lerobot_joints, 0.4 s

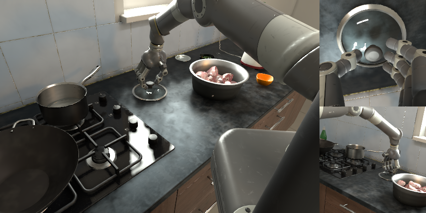R joints -28 72 -5 47 -6 63 -114, 755 357 66, 9 12 -99, -46 88 7, 48, tips 0 -35 176, 30 35 178, 0 36 178, -30 36 178. Torso joints 883. Camera -184 291 586, 81 1 -58, 5 -100 4
{"j1.pos": -27.7, "j2.pos": 71.7, "j3.pos": -5.0, "j4.pos": 46.9, "j5.pos": -6.1, "j6.pos": 63.5, "j7.pos": -113.9, "grip.pos": 31, "thumb_x.pos": 0.0, "thumb_y.pos": -35.3, "thumb_z.pos": 175.8, "index_x.pos": 30.3, "index_y.pos": 35.4, "index_z.pos": 178.0, "middle_x.pos": 0.0, "middle_y.pos": 35.7, "middle_z.pos": 178.3, "ring_x.pos": -30.3, "ring_y.pos": 35.8, "ring_z.pos": 178.0, "t1.pos": 882.6}

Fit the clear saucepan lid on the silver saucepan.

{"j1.pos": -27.6, "j2.pos": 72.3, "j3.pos": -4.8, "j4.pos": 46.9, "j5.pos": -6.0, "j6.pos": 62.6, "j7.pos": -113.7, "grip.pos": 34, "thumb_x.pos": 0.0, "thumb_y.pos": -38.8, "thumb_z.pos": 176.6, "index_x.pos": 30.3, "index_y.pos": 36.6, "index_z.pos": 178.3, "middle_x.pos": 0.0, "middle_y.pos": 37.3, "middle_z.pos": 178.6, "ring_x.pos": -30.3, "ring_y.pos": 37.3, "ring_z.pos": 178.4, "t1.pos": 882.6}
